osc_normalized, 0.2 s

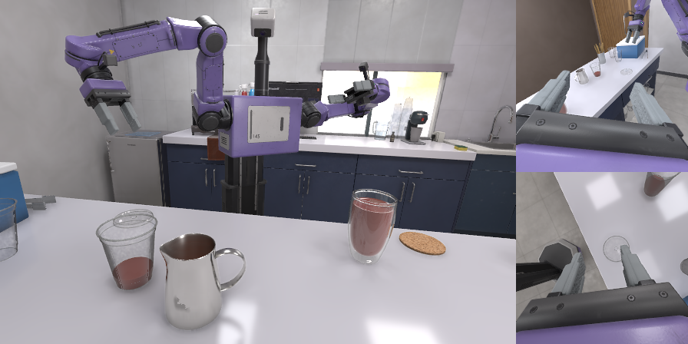R 314 -537 1178, 42 34 -84, 61 -79 -1, 56. L 406 117 1283, 15 -99 -7, -91 -11 -40, 94. Camera 1051 -540 1259, -85 45 -28, 46 89 3

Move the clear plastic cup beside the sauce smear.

[0.037, -0.097, -0.257, 0.040, -0.033, 0.184, -0.06, 0.000, 0.000, 0.000, 0.000, 0.000, 0.000, -1.00]
